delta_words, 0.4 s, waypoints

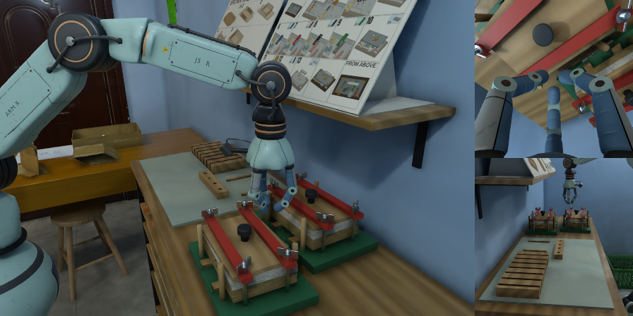R 54 337 624, -2 100 0, 69 2 72, 17, tips 0 -17 147, 14 8 146, -14 8 147. Base. Camera 513, -1 35 94, 100 4 0

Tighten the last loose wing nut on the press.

R right 23 down 6 near 46 tipaway 1 ccw 32 open 1t500500500i500500500m500500500 B500500500
